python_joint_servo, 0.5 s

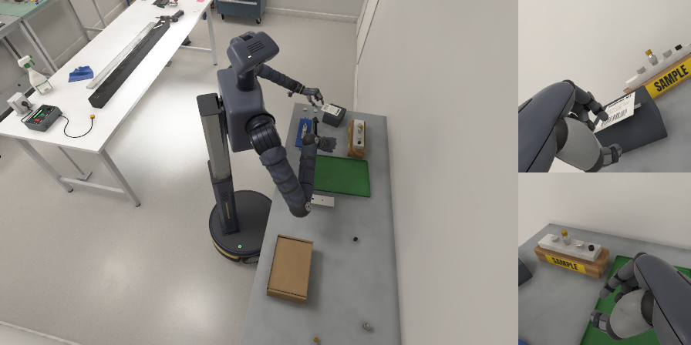R joints 20 37 -50 132 5 -73 100, 456 -57 1042, 24 60 -77, 93 -37 0, 9, tips 15 30 124, 15 64 125, 6 44 74, -10 40 66, -21 39 60. L joints 40 54 -71 54 13 47 55, 603 350 931, 48 -50 -72, -58 43 -69, 21, tips 15 -21 124, 15 -72 125, 6 -44 75, -10 -40 66, -21 -39 59. Torso joints 839. Base. Camera -146 -923 2126, 16 57 -81, 97 -26 1
right.servo_j([0.354, 0.643, -0.873, 2.306, 0.081, -1.276, 1.752])
right.gripper.move(0.009)
right.move_thumb(0.015, 0.030, 0.124)
right.move_index(0.015, 0.064, 0.125)
right.move_middle(0.006, 0.044, 0.074)
right.move_ring(-0.010, 0.040, 0.066)
right.move_little(-0.021, 0.039, 0.060)
left.servo_j([0.692, 0.937, -1.248, 0.946, 0.219, 0.822, 0.954])
left.gripper.move(0.021)
left.move_thumb(0.015, -0.021, 0.124)
left.move_index(0.015, -0.072, 0.125)
left.move_middle(0.006, -0.044, 0.075)
left.move_ring(-0.010, -0.040, 0.066)
left.move_little(-0.021, -0.039, 0.059)
torso.move(0.839)
base.move(0.000, 0.000, 0.000)

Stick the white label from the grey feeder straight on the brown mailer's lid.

right.move_index(0.016, 0.064, 0.125)
right.move_ring(-0.010, 0.041, 0.065)
left.servo_j([0.718, 0.896, -1.252, 0.921, 0.207, 0.797, 0.965])
left.gripper.move(0.010)
left.move_thumb(0.015, -0.030, 0.124)
left.move_index(0.015, -0.066, 0.125)
left.move_middle(0.006, -0.043, 0.074)
